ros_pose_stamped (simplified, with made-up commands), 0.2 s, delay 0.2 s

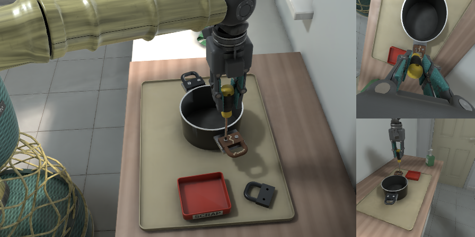R 832 -65 236, 1 -1 -100, 94 34 1, 27. Camera 845 -688 836, -13 67 -73, 99 14 -5
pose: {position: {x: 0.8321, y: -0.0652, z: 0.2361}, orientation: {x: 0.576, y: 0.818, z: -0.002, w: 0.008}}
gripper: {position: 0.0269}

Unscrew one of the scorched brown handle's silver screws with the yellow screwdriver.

pose: {position: {x: 0.8336, y: -0.0656, z: 0.2329}, orientation: {x: 0.366, y: 0.931, z: -0.002, w: 0.003}}
gripper: {position: 0.0175}
